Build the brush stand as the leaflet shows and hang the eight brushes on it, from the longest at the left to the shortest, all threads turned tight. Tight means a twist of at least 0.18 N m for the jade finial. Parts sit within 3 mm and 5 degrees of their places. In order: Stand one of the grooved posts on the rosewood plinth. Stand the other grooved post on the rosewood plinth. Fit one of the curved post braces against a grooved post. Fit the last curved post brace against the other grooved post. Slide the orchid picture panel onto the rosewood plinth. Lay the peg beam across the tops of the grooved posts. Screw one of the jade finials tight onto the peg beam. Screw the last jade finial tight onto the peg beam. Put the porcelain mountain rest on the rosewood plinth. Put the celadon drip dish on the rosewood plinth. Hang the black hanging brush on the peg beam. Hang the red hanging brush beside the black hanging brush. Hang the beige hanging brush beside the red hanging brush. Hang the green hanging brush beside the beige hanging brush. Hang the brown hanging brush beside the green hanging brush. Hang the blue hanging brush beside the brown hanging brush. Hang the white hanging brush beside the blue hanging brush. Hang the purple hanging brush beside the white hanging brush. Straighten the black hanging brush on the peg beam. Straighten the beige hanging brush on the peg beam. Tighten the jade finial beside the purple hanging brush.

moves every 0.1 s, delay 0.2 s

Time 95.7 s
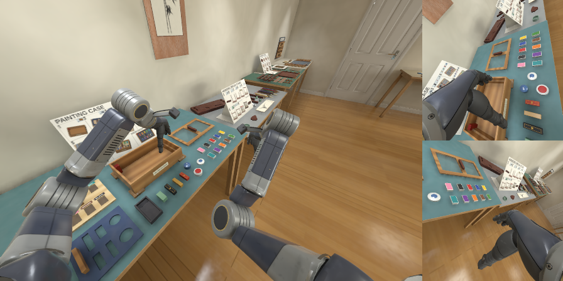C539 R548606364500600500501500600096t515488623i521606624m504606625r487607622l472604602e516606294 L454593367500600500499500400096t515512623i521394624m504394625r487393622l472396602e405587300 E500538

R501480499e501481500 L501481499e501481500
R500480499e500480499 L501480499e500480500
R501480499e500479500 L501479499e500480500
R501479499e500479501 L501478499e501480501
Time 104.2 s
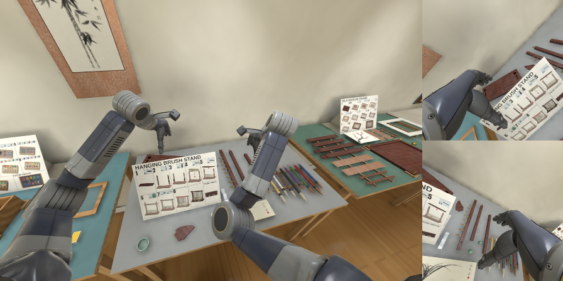C539 R548608364500600500501500600096t515488623i521606624m504606625r487607622l472604602e514607290 L454595367500600500499500400096t515512623i521394624m504394625r487393622l472396602e402589298 E500538

B543442522
B542443522
B541444521
B539445520
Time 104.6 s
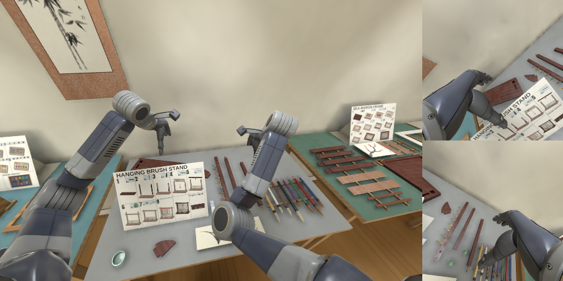C539 R548608364500600500501500600096t515488623i521606624m504606625r487607622l472604602e514607290 L454595367500600500499500400096t515512623i521394624m504394625r487393622l472396602e402589298 E500538

B538448519
B536450519
B534452518
B533455517
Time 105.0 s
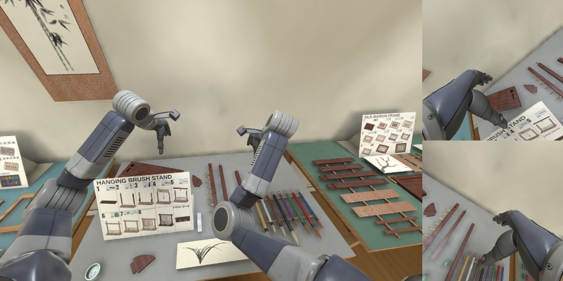C539 R548608364500600500501500600096t515488623i521606624m504606625r487607622l472604602e514607291 L454595367500600500499500400096t515512623i521394624m504394625r487393622l472396602e402589298 E500538

B531458516
B528461515
B525464513
B523468512
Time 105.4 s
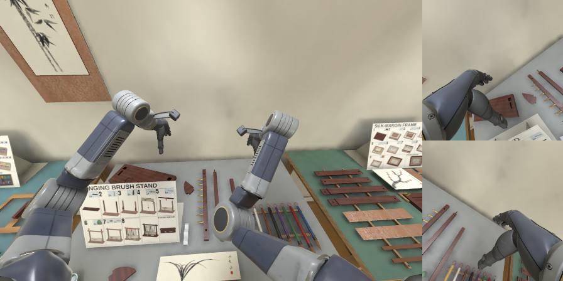C539 R548608364500600500501500600096t515488623i521606624m504606625r487607622l472604602e514607291 L454595367500600500499500400096t515512623i521394624m504394625r487393622l472396602e403589298 E500538

B520472511
B517475509
B515479507
B512484506
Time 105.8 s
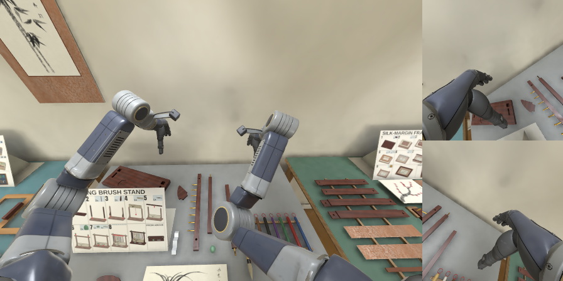C539 R548608364500600500501500600096t515488623i521606624m504606625r487607622l472604602e515607291 L454595367500600500499500400096t515512623i521394624m504394625r487393622l472396602e403589298 E500538

B509488505
B505492503
hold
hold
